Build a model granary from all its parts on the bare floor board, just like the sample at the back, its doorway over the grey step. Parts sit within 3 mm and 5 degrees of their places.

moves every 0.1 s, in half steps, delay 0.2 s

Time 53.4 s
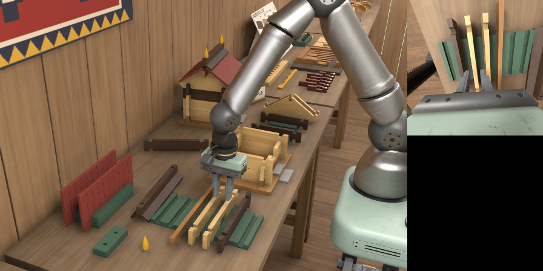C527 R517679509500600501409500541024e572549527

R498508501
R499504502
hold
hold
hold
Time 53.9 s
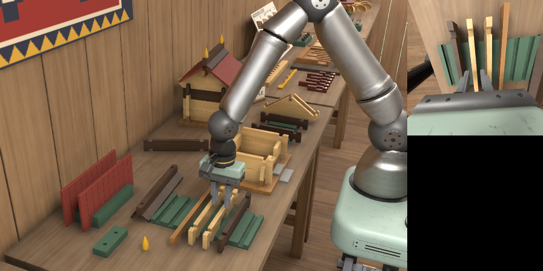C527 R517683508500600500408500540024e568552527

R502512501
R504528499
R502540499
R502544501
R500536500
R500522500
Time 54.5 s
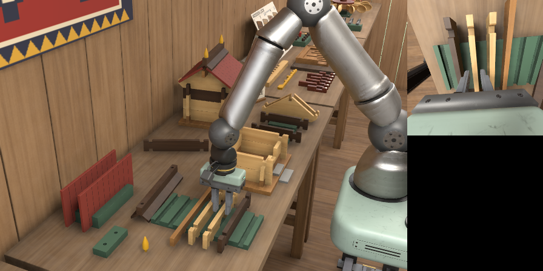C527 R517691508500600500408501540024e563556527

R500510500
hold
hold
R500500500500500500476
hold
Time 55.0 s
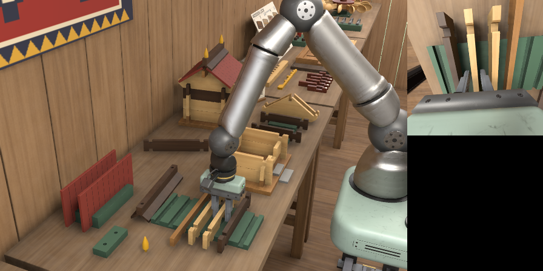C527 R517694508500600500408500540024e561558526

hold
hold
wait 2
R500480500
R500458500
R501424502
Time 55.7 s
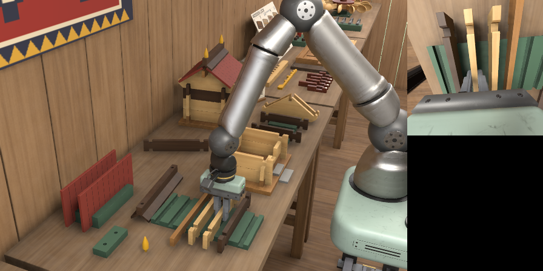C527 R517693508501600500408501540011e561558526

R506398508
R522394533500500500500
R539408561
R555440586
R566472599
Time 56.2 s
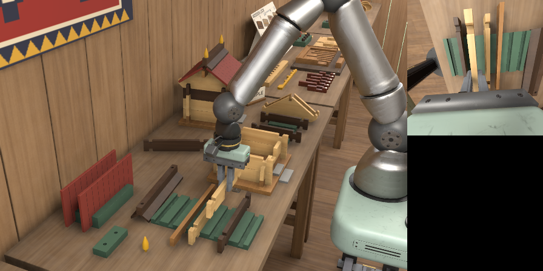C527 R521670514500600500408500540011e578546528

R567490608
R569496611
R569498609
R569498611
R569498611
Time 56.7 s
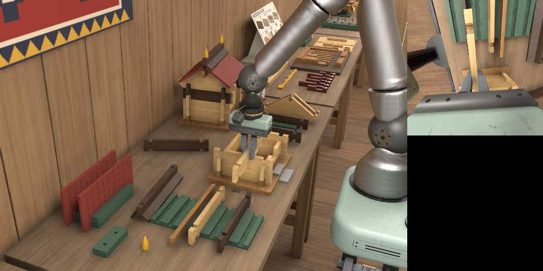C527 R538663542500600499408500540011e598539531

R567498608
R562502596
R553506584
R536512558
R520514533
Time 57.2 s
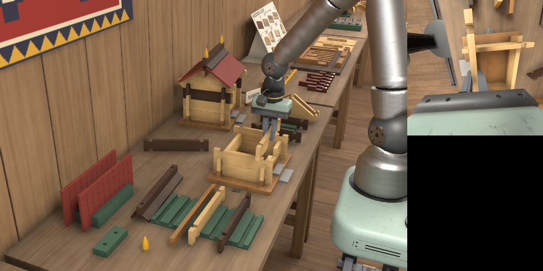C527 R556663570500600499408500540011e606538536

R509512513
R501508502
hold
hold
hold
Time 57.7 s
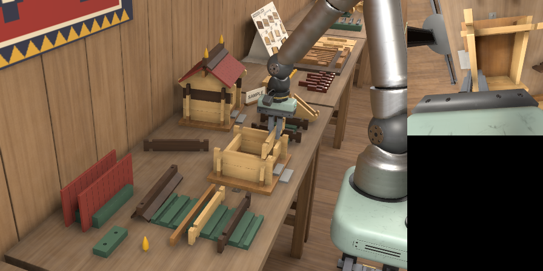C527 R560666577500600500408500540011e607539541

R500510500
R502518501
R502520501
R500518500
R500516500
R500516500
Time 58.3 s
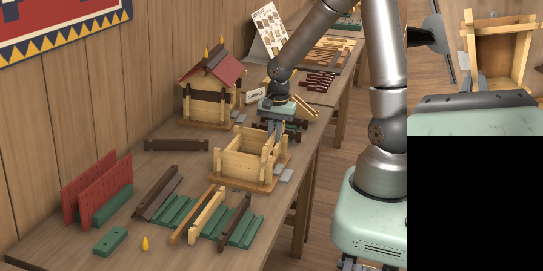C527 R561670577500600500408500540011e605540544

R500518500
R500516500
R501508498
hold
R500500500
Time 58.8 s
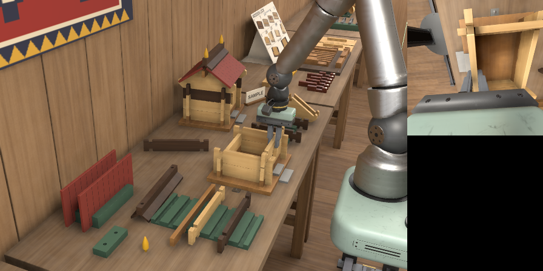C527 R561674577500600500408500540011e603542546

hold
R500500500500500500513
hold
hold
hold
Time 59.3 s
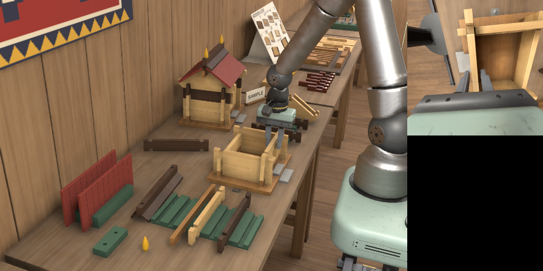C527 R561675577500600500408500540024e603542546

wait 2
R500482500
R497462497
R483444479
R463438454
R441460429
R425488411
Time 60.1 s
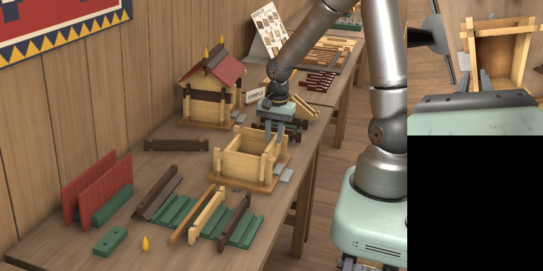C527 R558665574500600500408500540024e607538537

R419506403
R419510403
R417510402
R417512402
R419510403
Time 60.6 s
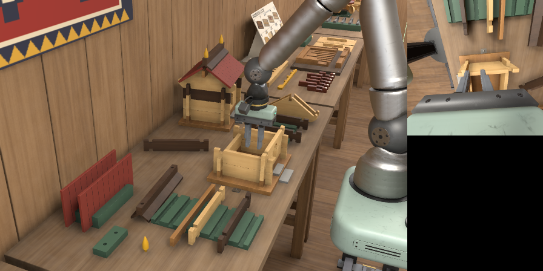C527 R537663548500600500408500540024e596540534

R419512403
R423522404
R425536411
R441554429
R462568452
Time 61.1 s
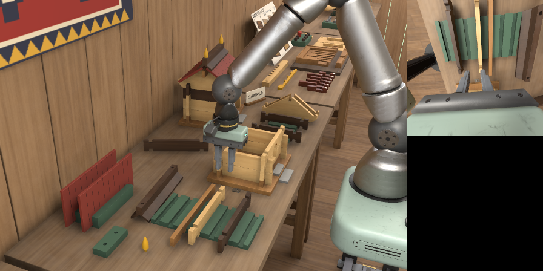C527 R517667524501600500408500540024e581545532

R481558478
R493538494
R498520499
R500510500
R500504500
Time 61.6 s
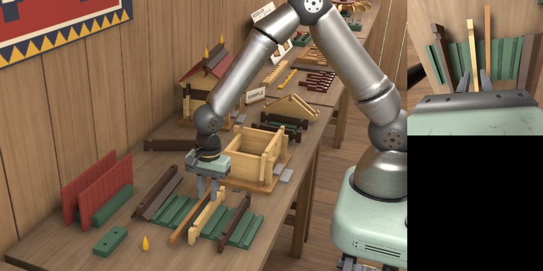C527 R508682512500600500408500540024e565555529

hold
hold
hold
R502512501
R504528501
R504540501
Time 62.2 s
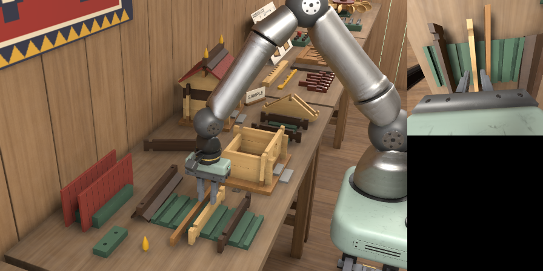C527 R508683512500600500408500540024e564556529

R502544501
R501536498
R500522500
R500510500
hold
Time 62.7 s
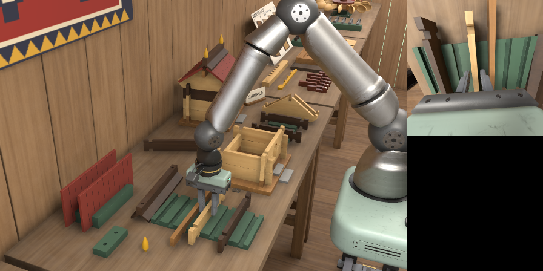C527 R508693512500600500408500540024e558561529

hold
R500498500500500500476
hold
R500500500
hold
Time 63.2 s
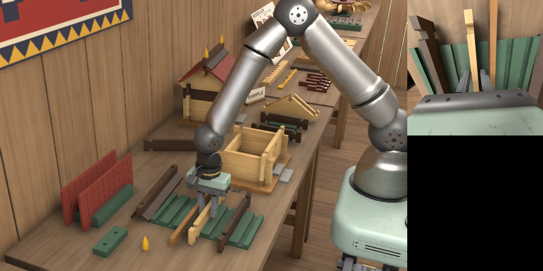C527 R508694512500600500408500540023e558561529

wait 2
R500482500
R500458500
R501424502
R503398511
R510394538500500500500
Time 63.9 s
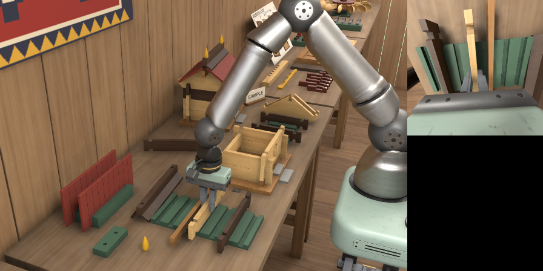C527 R508684513500600500408500540012e564556529

R518408569
R526440599
R530472614
R532490623
R531496625
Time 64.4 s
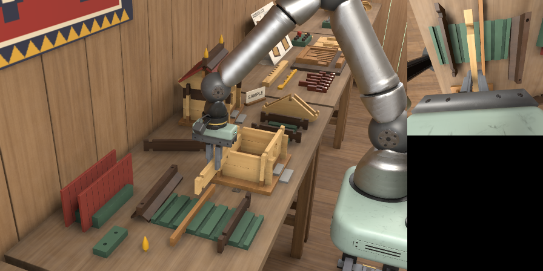C527 R513664530500600500408500540012e580546533

R531498625
R531498625
R533498626
R532500623
R529502612
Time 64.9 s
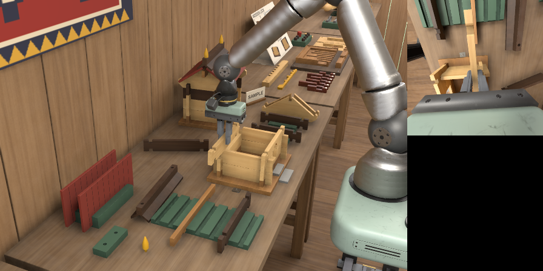C527 R521663565500600500408500540012e588546545

R525506596
R517512567
R509514536
R504510514
R501508504
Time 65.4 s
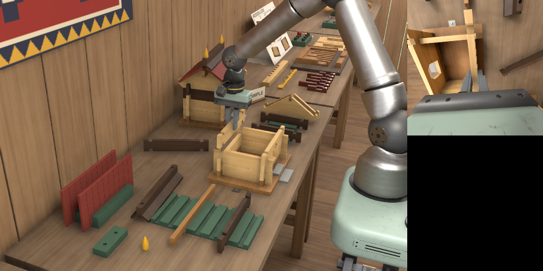C527 R528665590500600500408500540012e591551557

R500504500
hold
hold
R500510500
R500520500
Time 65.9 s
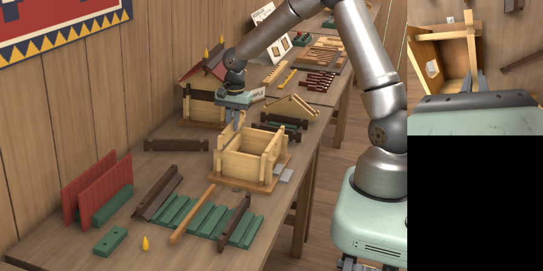C527 R528666591500600500408500540012e591551558

R500520500
R501516498
R501516498
R500518500
R500518500
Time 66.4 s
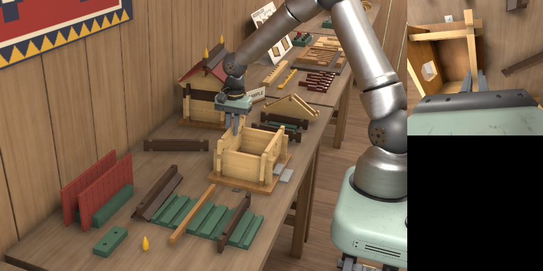C527 R528671591500600500408500540012e589553559

R500516500
hold
hold
hold
R500502500500500500513
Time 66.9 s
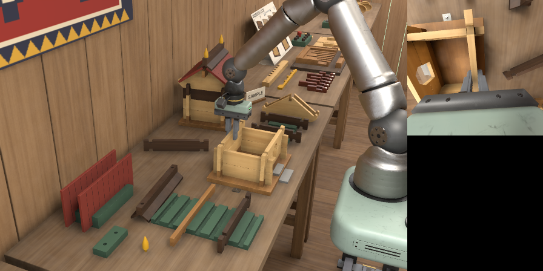C527 R528674591500600500408500540012e587554561

hold
hold
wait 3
R500482500
R501462502500502500500
R511438513500508500500
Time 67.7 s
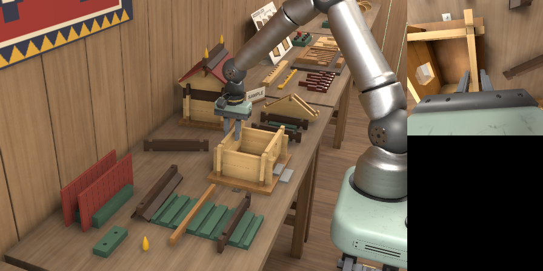C527 R528673591500600500408500540025e588554560

R524426532500518500500
R547448561500536500500
R563484586500552500500
R570510597498556499500
R572520597500556500500
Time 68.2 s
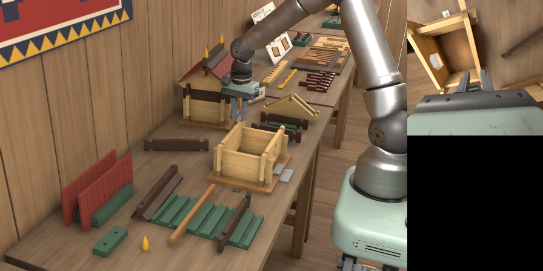C527 R538660604500600500422500563025e596549558

R572524597500558500500
R570526597500558500500
R572526597501556498500
R572524597501556498500
R570524597502558501500
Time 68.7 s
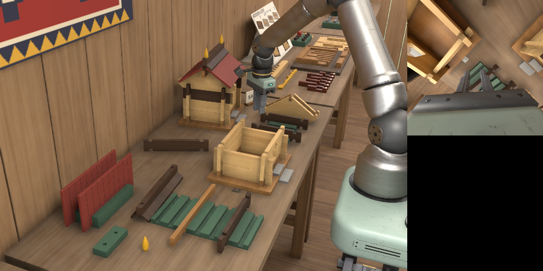C527 R558667631500600499466501594025e599556569

R570526597502558501500
R570528597500556500500
R569530594500554500500
R560534581502548501500
R549538564502538501500
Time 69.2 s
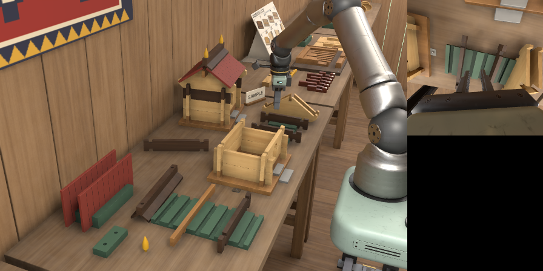C527 R577674657500600499520501598025e602569584

R530534540501524498500
R514528518501510498500
R501518504502502501500
R501510502
hold
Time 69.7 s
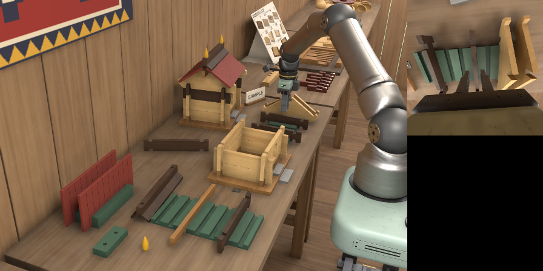C527 R585682667500600500540500592025e603578591

hold
hold
R499512498
R499528498
R500542500
R500546500
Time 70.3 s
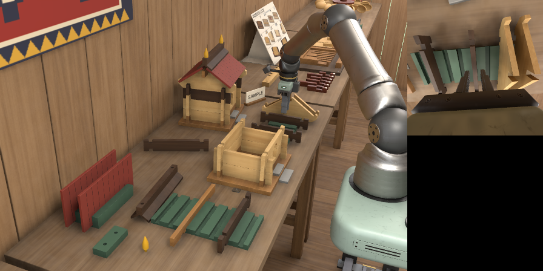C527 R585684667500600500540500592025e603580592

R500536500
R500522500
R500510500
hold
hold
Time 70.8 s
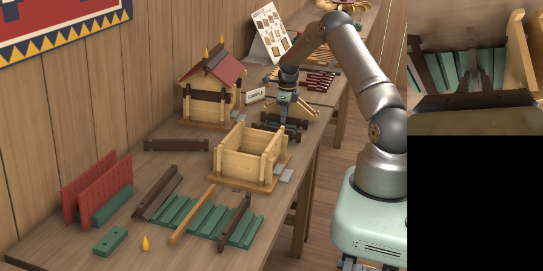C527 R585694667500600500540500592025e602584594

R500500500500500500476
hold
hold
hold
hold
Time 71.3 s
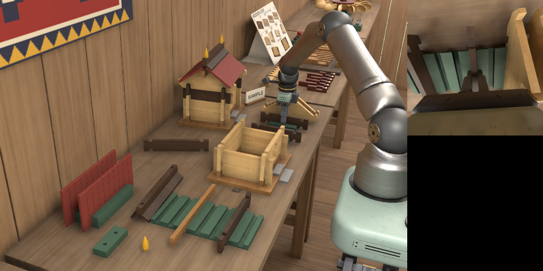C527 R585694667500600500540500592011e602584594

hold
R500482500
R499460498
R495430488
R488408476
R477406450
R463420423
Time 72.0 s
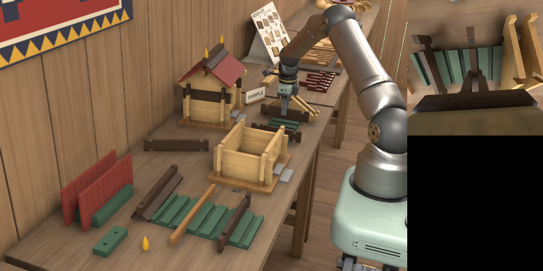C527 R584682665500600500540500592011e602578591

R454444404
R450462397
R447470392
R446472389
R448472390
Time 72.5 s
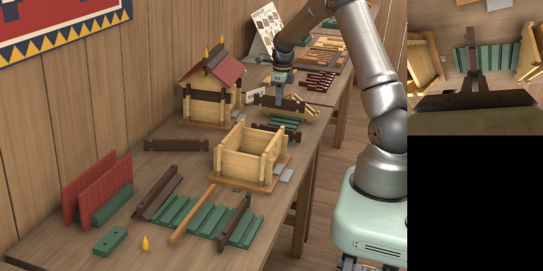C527 R571664639500600501540500592011e599555569

R448472390
R448474390
R447474392
R447474392
R448472390
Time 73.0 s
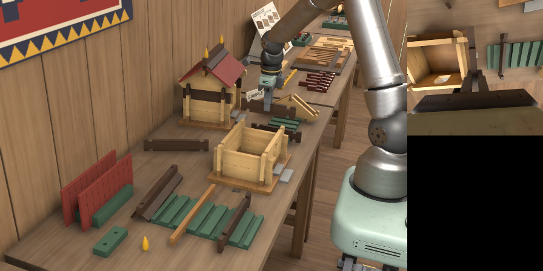C527 R557657608500600501540500592011e598544549

R447472392
R447474392
R447482392
R449494394
R460524414
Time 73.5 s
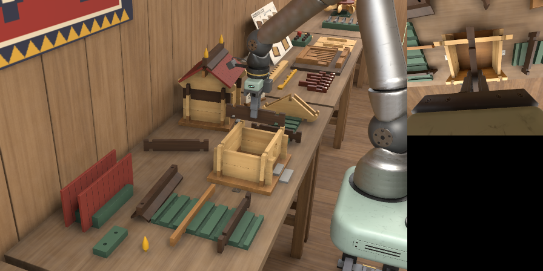C527 R544651581500600500540500592011e600539535

R471548440
R484548468
R493534488
R499520498
R500510500
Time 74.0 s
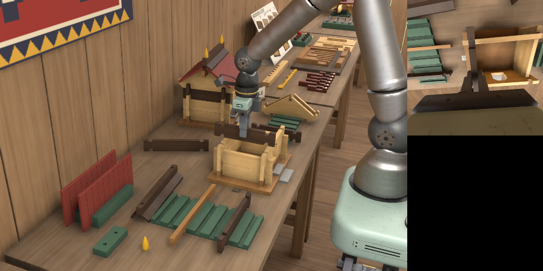C527 R535659563500600500540500592011e595539532

R502504501
hold
hold
hold
R500508500
R500518500
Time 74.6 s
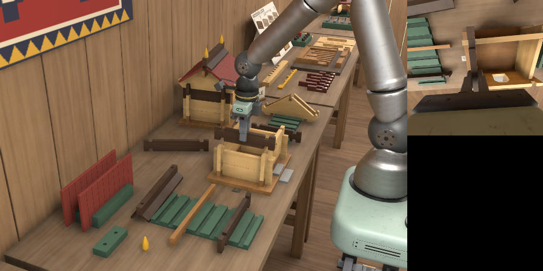C527 R535661563500600500540500592011e594540533

R500520500
R500518500e494506515
R500518500
R500516500498500501500
R501516498
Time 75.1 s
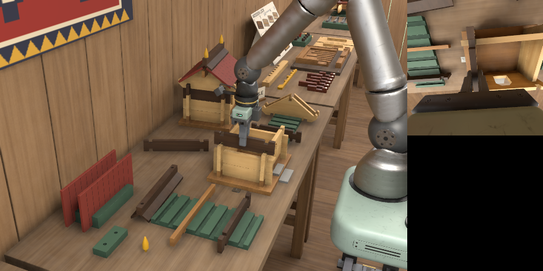C527 R535666563500600500540500592011e591542536

R500516500
R500510500
hold
hold
hold
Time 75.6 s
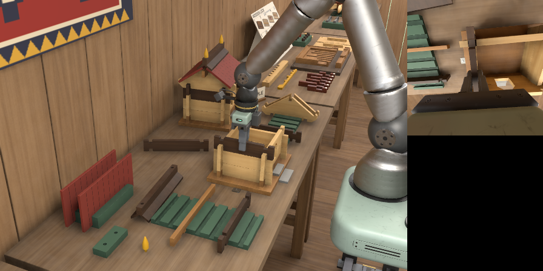C527 R535669563499600499540501592011e590543537

R500500500500500500513
hold
hold
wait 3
R500484500
R499466502
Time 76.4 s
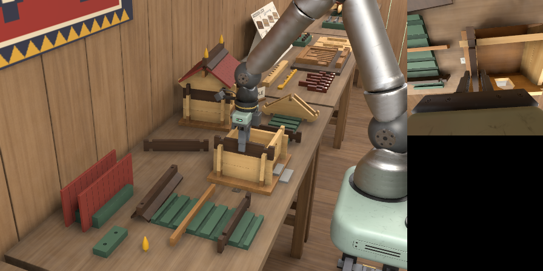C527 R535669563499600499540501592024e590543537

R504438507
R509420519
R525436551
R541470582
R547506598
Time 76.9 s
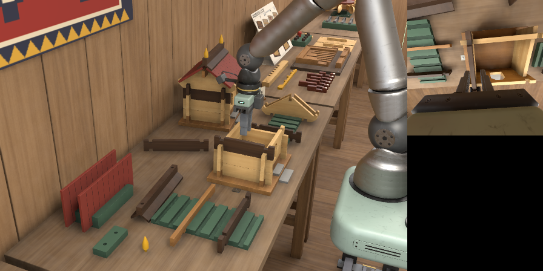C527 R538653568499600499539501592024e599539532

R549530599
R549542601502500499500
R549544599
R548542596
R547542598
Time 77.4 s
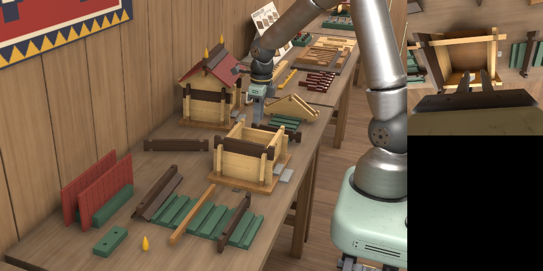C527 R551661596500600499539501592024e597543545

R549542599
R549544599
R548544596
R546544594
R541540582
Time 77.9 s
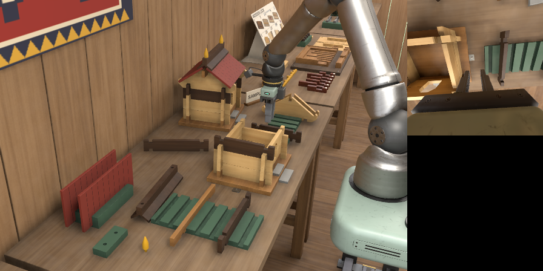C527 R565673623500600499539501592024e597553565

R533536567
R521528545
R512520524
R506512510
R501508502
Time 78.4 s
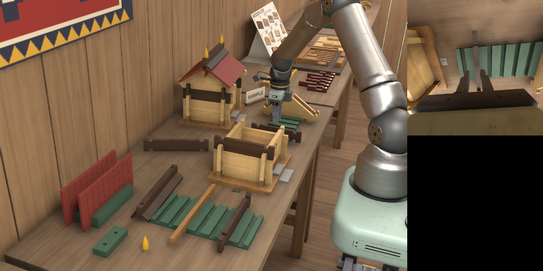C527 R572681639500600499539501592024e598563577

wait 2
R500500500
hold
R500502500
R500514500
R501528498
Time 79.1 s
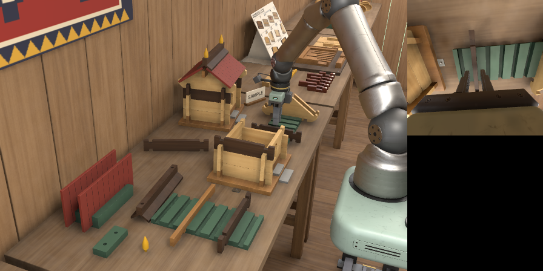C527 R573683640500600500539500592024e598563578

R501538498
R500544500
R500536500
R500522500
R500510500
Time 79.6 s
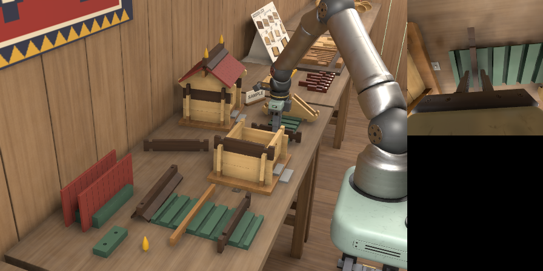C527 R573692640500600500540500592024e597568582

hold
hold
R500500500500500500476
hold
hold
